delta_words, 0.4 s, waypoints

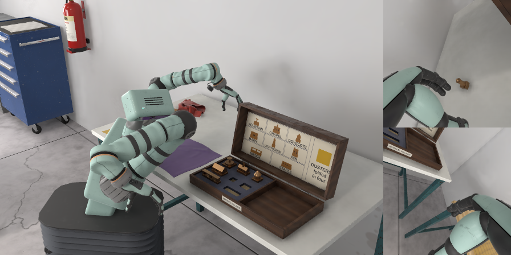R -160 768 1039, 0 100 0, 100 0 -10, 81, tips 13 -10 103, 18 89 104, 3 90 105. L 165 794 1843, -1 100 -1, -100 -1 7, 52, tips 13 -7 105, 18 -72 105, 3 -72 105. Base. Camera 953, -1 43 90, 100 3 0

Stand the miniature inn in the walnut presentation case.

R right 0 tipaway 0 L right 112 down 35 away 95 tipaway 0 open 2t500501500i500499500m500498500 B500500500
